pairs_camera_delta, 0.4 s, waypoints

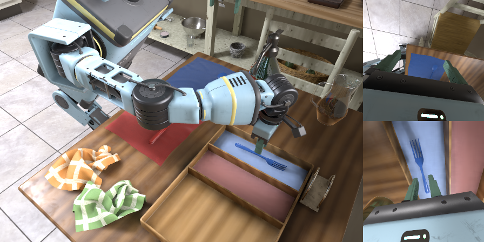R 241 76 813, 0 71 70, -60 57 -57, 26. L 179 -485 1138, 0 70 71, 79 44 -43, 110. Base. Camera 1446, 0 -71 -71

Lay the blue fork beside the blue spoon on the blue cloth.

R: position x=+0 y=+6 z=+8 rotation rx=-0.2 ry=-0.4 rz=-0.3 | L: position x=+1 y=+1 z=+0 rotation rx=+0.1 ry=+0.1 rz=+0.1 | base forward=+0 left=+0 turn_left=+0.0
